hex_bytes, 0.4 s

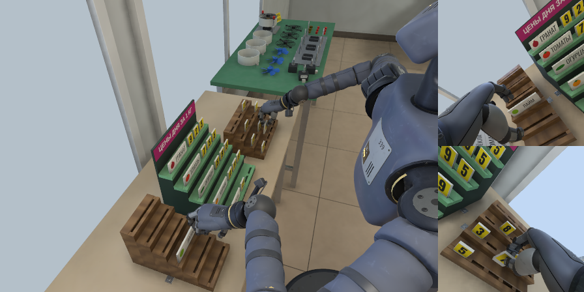R 182 814 1115, -9 98 16, -93 -14 34, 1, tips 15 39 124, 23 55 125, 7 55 125, -10 40 60, -21 40 55. L -61 724 497, -22 97 9, 91 24 -34, 63, tips 15 -8 124, 23 -85 125, 7 -86 125, -10 -40 66, -21 -39 59. Base. Camera 1729, -3 64 76, 100 4 0

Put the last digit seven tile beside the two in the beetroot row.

CDF86F74F836803801FFF80080080080080080080080080080280D7E07F87FE7E5800800800800800800589800800800800800800800800800800800800800800800800800800
